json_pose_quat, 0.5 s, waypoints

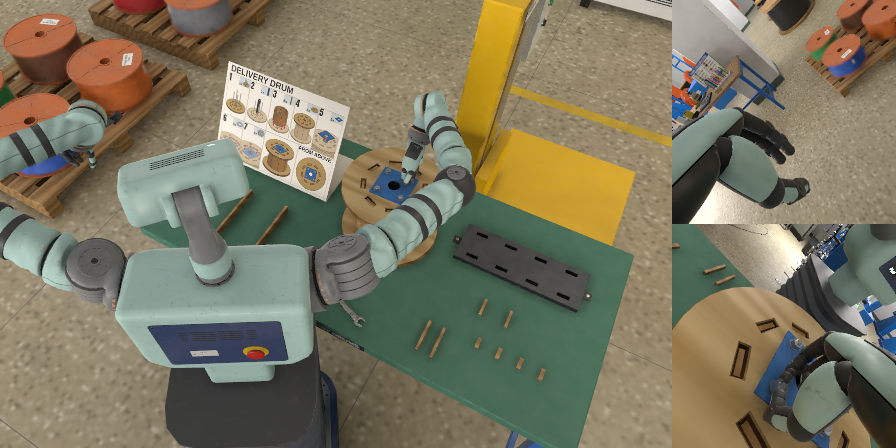R 434 -420 195, 1 -1 -100, -82 57 -1, 2, tips 14 29 90, 15 49 91, 6 38 53. L 398 376 348, 0 0 -100, -41 -91 0, 27, tips 13 -20 104, 18 -59 105, 3 -59 105. Base. Camera -466 -208 1289, 57 -1 -82, -3 -100 -1
{"right": {"position": [0.434, -0.420, 0.195], "rotation": [0.001, -0.462, 0.887, -0.004], "gripper": 0.002, "thumb": [0.014, 0.029, 0.090], "index": [0.015, 0.049, 0.091], "middle": [0.006, 0.038, 0.053]}, "left": {"position": [0.398, 0.376, 0.348], "rotation": [0.000, 0.978, -0.209, 0.002], "gripper": 0.027, "thumb": [0.013, -0.020, 0.104], "index": [0.018, -0.059, 0.105], "middle": [0.003, -0.059, 0.105]}, "base": [0.000, 0.000, 0.000]}

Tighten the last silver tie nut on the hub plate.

{"right": {"position": [0.435, -0.421, 0.194], "rotation": [0.000, 0.069, 0.998, 0.000], "gripper": 0.000, "thumb": [0.016, 0.036, 0.086], "index": [0.017, 0.040, 0.087], "middle": [0.006, 0.037, 0.053]}}
